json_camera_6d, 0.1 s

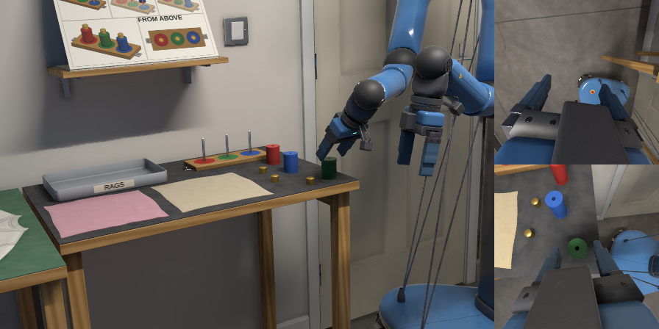R 229 -33 1655, -31 62 72, 84 -18 52, 64. L 370 1 1349, -12 97 22, -21 -24 95, 94. Base. Camera 474, -5 -97 -25
{"right": {"position": [0.229, -0.033, 1.655], "rotation": [-0.451, -0.765, 0.460, 0.836, -0.182, 0.517], "gripper": 0.064}, "left": {"position": [0.370, 0.001, 1.349], "rotation": [-0.971, -0.064, -0.232, -0.211, -0.238, 0.948], "gripper": 0.094}, "base": [0.000, 0.000, 0.000]}

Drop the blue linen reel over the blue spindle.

{"right": {"position": [0.223, -0.021, 1.671], "rotation": [-0.451, -0.764, 0.461, 0.836, -0.181, 0.518], "gripper": 0.064}, "left": {"position": [0.370, 0.000, 1.349], "rotation": [-0.971, -0.064, -0.232, -0.211, -0.237, 0.948], "gripper": 0.094}, "base": [0.000, 0.000, 0.000]}
